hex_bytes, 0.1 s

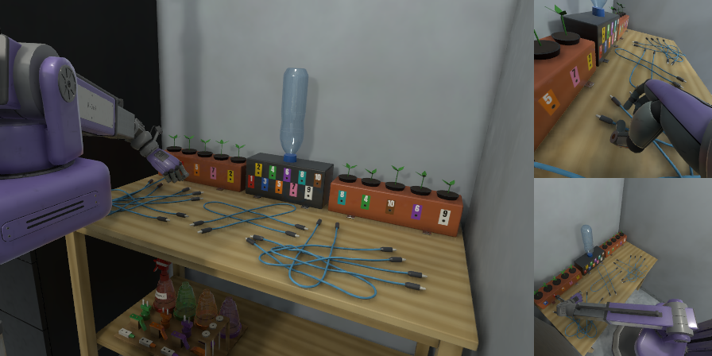R -292 395 1197, 21 90 39, 84 3 -54, 8, tips 17 28 104, 18 67 105, 6 35 83, -9 31 77, -18 32 68. Base. Camera 444, 1 30 96, 100 -5 0

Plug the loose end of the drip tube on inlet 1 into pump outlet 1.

80280480D7FA8047FDEA88008008008008008008008008008008008007FC80B811800800800
